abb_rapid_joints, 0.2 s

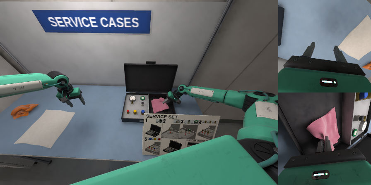R joints 59 64 -88 85 -64 46 -163, 581 -373 49, 16 55 -82, 23 78 58, 4. L joints 109 46 -125 100 -80 67 -130, 600 283 223, 1 0 -100, -3 100 0, 65. Torso joints 780. Base. Head -14 46. Camera 134 -21 722, 67 -17 -72, -25 -97 0
T_ROB_R: MoveAbsJ [58.8,64.2,-87.5,85.2,-64.0,46.0,-163.1], vmax, fine, tool0;
T_ROB_R: g_MoveTo 3.9;
T_ROB_L: MoveAbsJ [109.1,45.5,-125.4,99.6,-80.2,66.7,-130.2], vmax, fine, tool0;
T_ROB_L: g_MoveTo 65.4;
Set_torso [779.5];
Set_base [0.0,0.0,0.0];
Set_head [-14.4,45.8];

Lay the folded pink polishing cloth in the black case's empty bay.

T_ROB_R: MoveAbsJ [57.4,63.9,-87.1,83.6,-63.1,45.7,-165.3], vmax, fine, tool0;
T_ROB_R: g_MoveTo 0.8;
Set_base [0.0,-0.1,0.0];
